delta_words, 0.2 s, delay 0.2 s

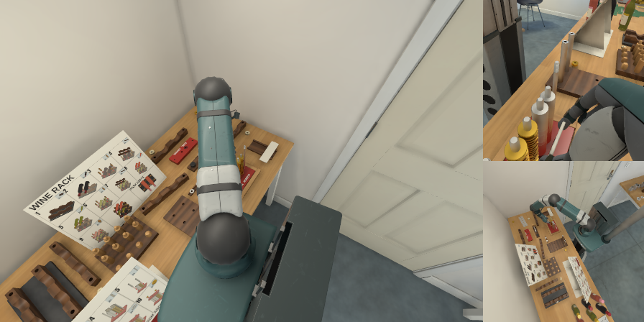R -51 781 579, 49 85 -20, -53 11 -84, 25, tips 16 19 124, 15 72 125, 6 45 63. Base. Head -65 55. Camera 940, 0 82 58, 100 0 0

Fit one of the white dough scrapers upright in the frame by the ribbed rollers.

R left 1 down 3 near 1 tipaway 0 close 16t501514498i501487497m500500500 B500500500
